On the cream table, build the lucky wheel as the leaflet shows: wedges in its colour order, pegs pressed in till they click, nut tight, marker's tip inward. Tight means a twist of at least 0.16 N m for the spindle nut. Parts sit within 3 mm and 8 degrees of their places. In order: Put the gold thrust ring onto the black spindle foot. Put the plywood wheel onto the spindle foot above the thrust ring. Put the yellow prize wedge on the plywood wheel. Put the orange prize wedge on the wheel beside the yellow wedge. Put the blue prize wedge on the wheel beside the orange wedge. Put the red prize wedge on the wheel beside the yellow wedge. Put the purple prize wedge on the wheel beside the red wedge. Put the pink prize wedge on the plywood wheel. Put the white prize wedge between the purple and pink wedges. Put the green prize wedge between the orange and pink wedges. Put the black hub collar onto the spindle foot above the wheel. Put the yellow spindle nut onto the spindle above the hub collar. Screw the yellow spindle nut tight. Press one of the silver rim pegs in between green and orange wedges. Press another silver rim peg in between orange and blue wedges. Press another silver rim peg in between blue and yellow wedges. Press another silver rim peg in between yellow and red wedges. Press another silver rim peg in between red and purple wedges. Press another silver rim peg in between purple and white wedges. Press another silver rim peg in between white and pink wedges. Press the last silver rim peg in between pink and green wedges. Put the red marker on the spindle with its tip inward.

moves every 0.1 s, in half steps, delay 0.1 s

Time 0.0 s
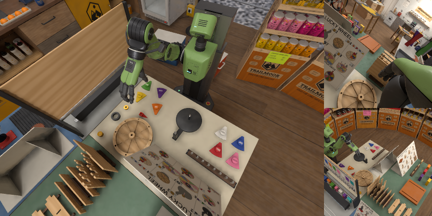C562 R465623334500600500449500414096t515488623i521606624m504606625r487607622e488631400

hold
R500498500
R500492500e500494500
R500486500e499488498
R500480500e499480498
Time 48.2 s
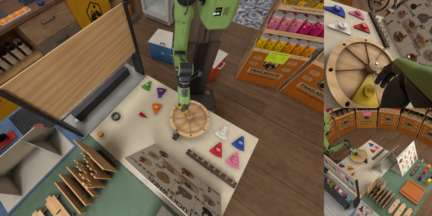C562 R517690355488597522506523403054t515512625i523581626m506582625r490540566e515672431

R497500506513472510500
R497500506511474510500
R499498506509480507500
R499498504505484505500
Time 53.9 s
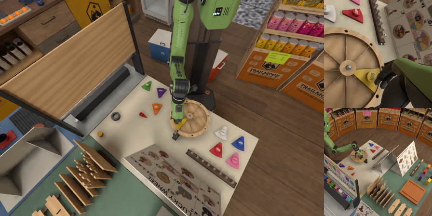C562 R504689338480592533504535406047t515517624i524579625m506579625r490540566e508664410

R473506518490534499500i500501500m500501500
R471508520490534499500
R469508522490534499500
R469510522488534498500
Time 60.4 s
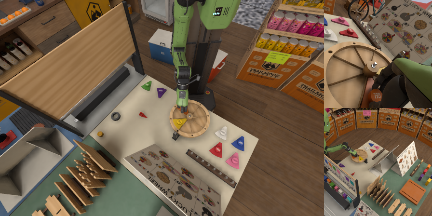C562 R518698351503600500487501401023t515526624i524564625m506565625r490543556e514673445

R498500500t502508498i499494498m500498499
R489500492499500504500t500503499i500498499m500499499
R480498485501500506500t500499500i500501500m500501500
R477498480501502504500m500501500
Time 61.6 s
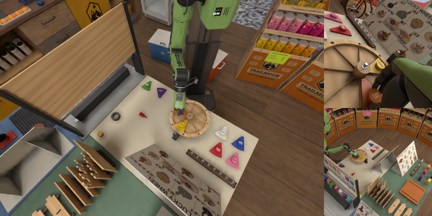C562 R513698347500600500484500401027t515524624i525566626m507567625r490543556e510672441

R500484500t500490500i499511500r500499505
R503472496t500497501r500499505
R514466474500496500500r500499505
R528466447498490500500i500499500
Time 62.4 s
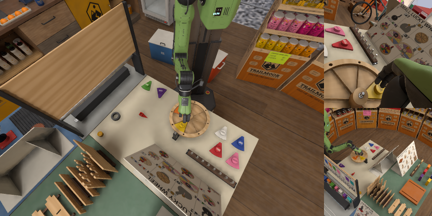C562 R520688333500600500494500400054t515512625i524581625m507581625r490541566e517670424

R544510417500484500500
R544518421500486500500
R536520432498488500500
R530516448498492500500
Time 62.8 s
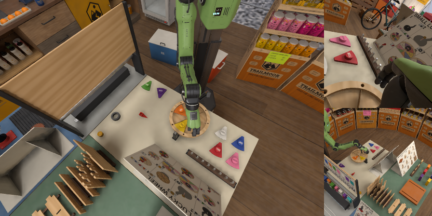C562 R530690315500600501506501400054t515512625i524581625m507582625r490541566e523664408

R519510464498494500500
R513506478
R508504489
R503502496500500500500
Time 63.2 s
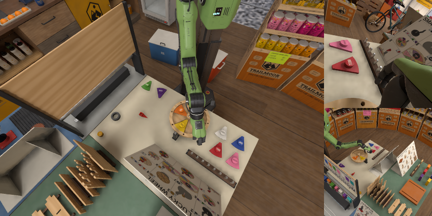C562 R534693306500600500511500401054t515512625i524581625m507582625r490541566e526660401

hold
hold
B501500505
B502500517
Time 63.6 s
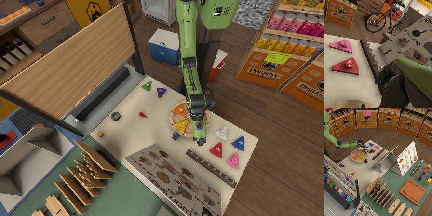C562 R535693305500600500511500401054t515512625i524581625m507582625r490541566e526659400

B505500533
R504500499 B507500549
B509500560
B510501566
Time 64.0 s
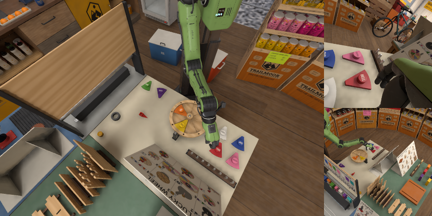C562 R553693301500600500522500403054t515512625i524581625m507582625r490541566e532659395

B510501566
B509501560
B507500550
B505500536
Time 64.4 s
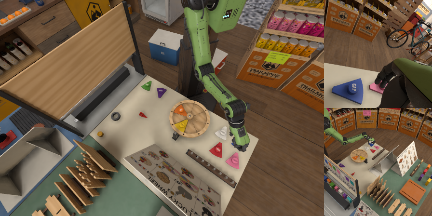C562 R584693298500600501541501409054t515512625i524581625m507582625r490541566e546659387

B503500519
hold
R497500501
hold
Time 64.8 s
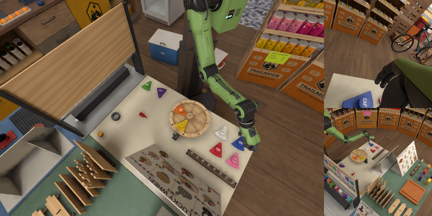C562 R593693298500600501545501411054t515512625i524581625m507582625r490541566e552659384

hold
hold
R502512501t500505500i500495500m500495500
R504524502
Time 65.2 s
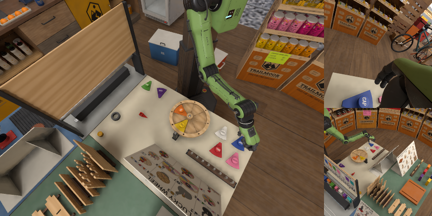C562 R592693298500600500545500411054t515512625i524581625m507581625r490541566e552659384

R505538503500498500500i500495500m500495500
R507546504t500504500i500495500m500495500
R507544504t499504500i500495500m500495500
R504536502t499504500i500495500m500495500
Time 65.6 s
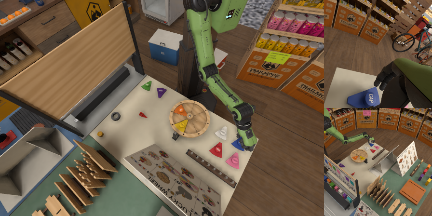C562 R593702299500600501546501411041t516518625i524574625m507574625r490541566e552660385

R502526501t500504500i500495500m500495500
R500518500t500505500i500495500m500495500
R500510500t500505500i500495500m500495500
Rt500505500i500495500m500495500
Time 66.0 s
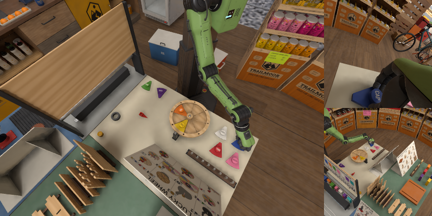C562 R594707299500600501546500411029t515523625i524568625m507568625r490541566e551660386

Rt500505500i500495500m500495500
Rt500500499i500495500m499500500
Rt500505499i500498499m500498499
Rt501511497i499497498m500496498r500500498
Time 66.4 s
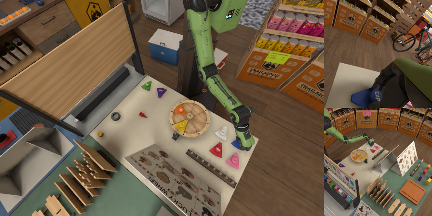C562 R594707299500600500546500411025t515524625i524564626m506565626r490541566e551660386

Rt501515497i499496499m500494498r500500497
R500498500i499495499
R498482499r500500497
R492466502498502499500t501513497i499493498m500493498r500500497
R462460516498508499500
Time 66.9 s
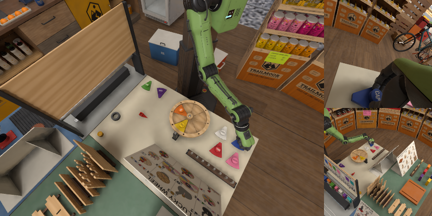C562 R594706299500600501546501411022t515527624i524564626m506565625r490541562e551660386

R429466530500516500500m500493497r500500497
R410470540501524498500t501514496
R405472542501526498500m499493497r500501497
R403474541500528500500
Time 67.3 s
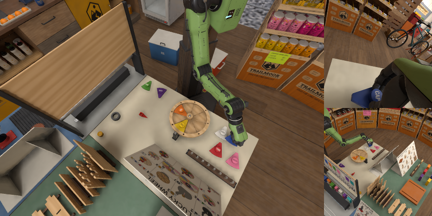C562 R581698304501600500535499406022t515527624i524564625m507565625r490541559e543666393

R403474541500530500500
R402474543502532501500r500501499
R400474542502532501500
R401474540501534503500
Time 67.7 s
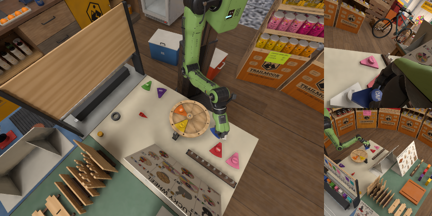C562 R560692314501600499514499401022t515527624i524564625m506565625r490542557e527670401

R403476541501536503500
R407478538501538503500
R412482537501536503500
R427488531501532503500
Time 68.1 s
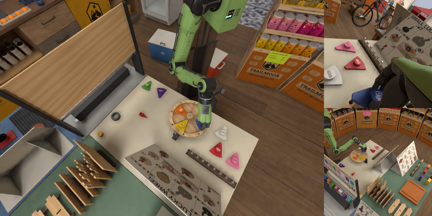C562 R540687323500600499488499401022t515527624i524564625m506565625r490543556e508668407

R442494523501528503500
R459496517499520502500
R474498511499512502500
R488500505502506501500
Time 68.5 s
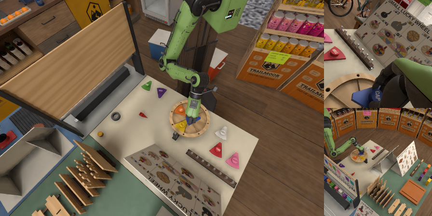C562 R527685329499600499468499405022t515527624i524564625m506565625r490543556e495664410

hold
hold
hold
B500500499
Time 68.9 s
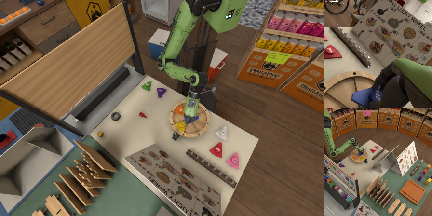C562 R525685329499600500465499406022t515527624i524564625m506565625r490543556e494663410

B500500489
B500500472
R497500501 B500500458
B500500455
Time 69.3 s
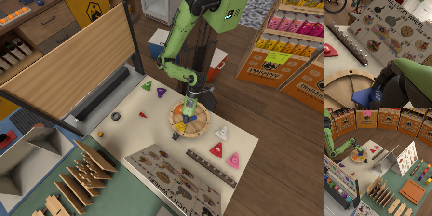C562 R521685331499600500462499407022t515527624i524564625m506565625r490543556e492663412

B500500463
B500500480
R503498499500500500500
hold
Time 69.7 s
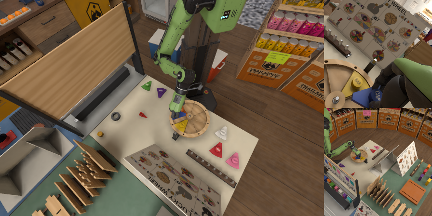C562 R507685336499600500452499412022t515527624i524564625m506565625r490543556e487663420

hold
hold
hold
R502508501500496500500
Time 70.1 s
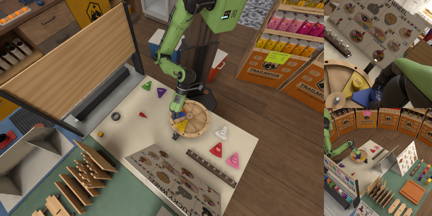C562 R508685336499600500453499412022t515527624i524564625m506565625r490543556e487663420

R503516499500494500500
R503522499500492500500
R503526499500492500500
R504526500
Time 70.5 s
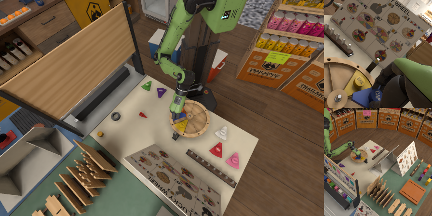C562 R508688336498600500456499410022t515527624i524564625m506565625r490543556e488663421

R506524500501498498500
R506522500500498496500
R503522499
R498518499501500498500t500513497i499493498r500501500
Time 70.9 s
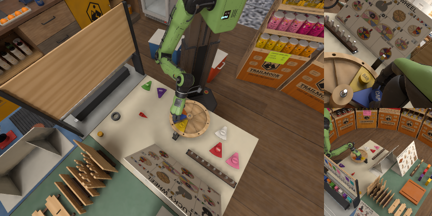C562 R509694336500600500458500409022t515527624i524564625m506565625r490543556e489664424

R497514501
R498512499
R498512499
hold
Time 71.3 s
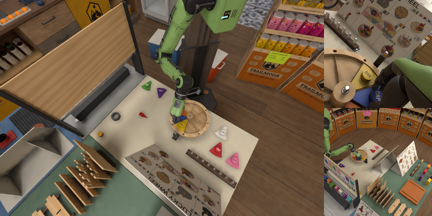C562 R509697336501600500458500409022t515527624i524564625m506565625r490543556e489665425

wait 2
Rt500507498i499497499m500496499
Rt500501500i500499500m500499500
R502498501t500499500i500502500m500502500
R502494501500502500500t500498500i500503500m500503500
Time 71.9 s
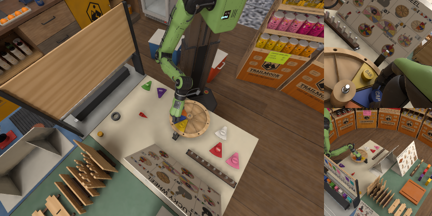C562 R509698335501600500459501409024t515526625i524564625m506565626r490543556e489665425

R502482501500504500500t500497500i500504500m500504500
R501470503501504503500t500493500i500508500m500507500r500499502
R502470507513506505500t500488500i500514500m500513500r500498506
R503476514525506507500r500497507
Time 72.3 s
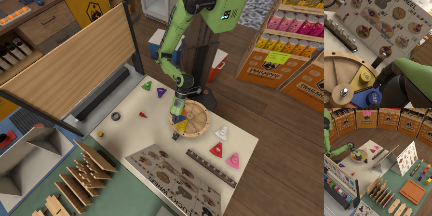C562 R509694336500600502456502410036t515521625i524571626m506572626r490543557e489664424

R506484517531502507500r500498506
R508490518533498508500r500499504
R506494517530496507500m501501500
R505496515524494505500
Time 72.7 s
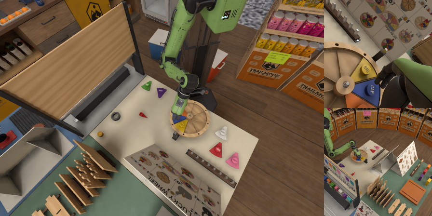C562 R510690341495597524455519413053t515512625i524581625m506581626r490540565e495666415

R503498510518494502500r500500501
R502498505512496502500
R501508503507506498500
R502514501503514497500
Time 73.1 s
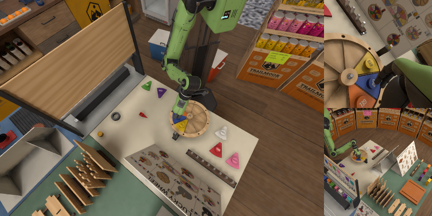C562 R510690343492593535457529414054t515512625i524581625m507581625r490540566e499666410

R501514498503514497500
R502512501503510499500
R503508516500502500500
R505506534498496499500i500502500
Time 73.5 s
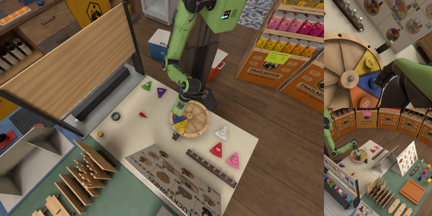C562 R511692343497593537450531419053t515512625i523580625m507581625r490540566e500666409

R513508552499492497500
R523506560500490496500
R532506557501492492500i501501501
R538506546502494490500i502501501
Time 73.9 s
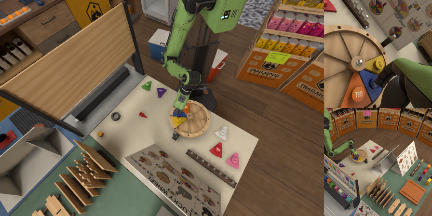C562 R514692353497594534456529415054t515512625i523581625m507581625r490540566e499668418

R537506533502494490500i502502501
R528506521503496492500
R515498512500496496500i501503500
R505490508496496499500
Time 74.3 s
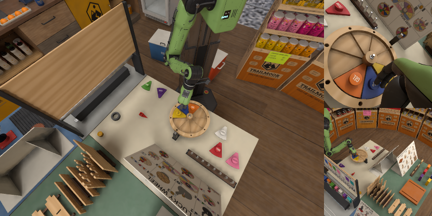C562 R521692359502594533461531413054t515512625i524581626m507581625r490540566e502670426

R500486504496496500500
R501486503496496500500i499499500
R502490501
hold
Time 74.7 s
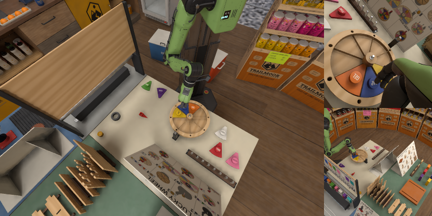C562 R521689360501595530463528412055t515512625i524582626m507581625r490540566e501669426

hold
hold
R509496488498494499500t501502500i500499500m500499500
R516490474496486499500t501507499i500497499m500496499r500500499
R528484453494478498500t500502500i500499500m500499500r499500500
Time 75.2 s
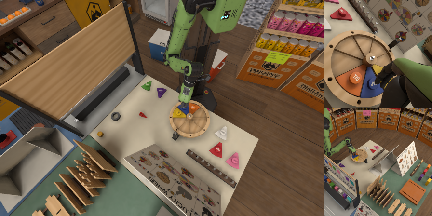C562 R522689359500596530464528411054t515512625i524581626m507581625r490540566e502670426

R541482436491472497500t500507499i500496499m500496499r500500499
R550492423489468496500t500498500i500499500m499500500r500500501
R553504415489466496500t500498500
R553514413489470496500m500501501
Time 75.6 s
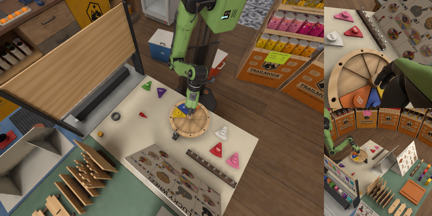C562 R529686345497597524483523404044t515518624i524578625m506578625r490540566e511670416

R556520412487472495500
R556522412487476495500
R554522411487480495500
R554524411487484495500
